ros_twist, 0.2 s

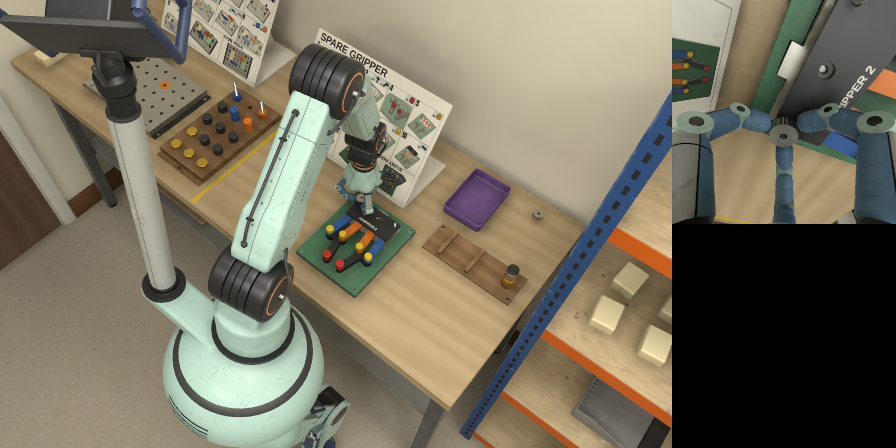R 410 76 43, 0 -1 -100, -99 10 0, 29, tips 0 -22 133, 20 11 132, -19 11 133. Base. Camera -339 -455 1322, 43 35 -83, 64 -77 0

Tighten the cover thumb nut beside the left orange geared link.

twist: {linear: {x: 0.000, y: 0.000, z: 0.000}, angular: {x: 0.00, y: 0.00, z: 0.00}}
gripper: {position: 0.018}
thumb: {thumb_x: 0.000, thumb_y: 0.012, thumb_z: 0.000}
index: {index_x: -0.009, index_y: -0.006, index_z: -0.002}
middle: {middle_x: 0.010, middle_y: -0.007, middle_z: 0.000}
cmd_vel: {linear: {x: 0.000, y: 0.000}, angular: {z: 0.00}}
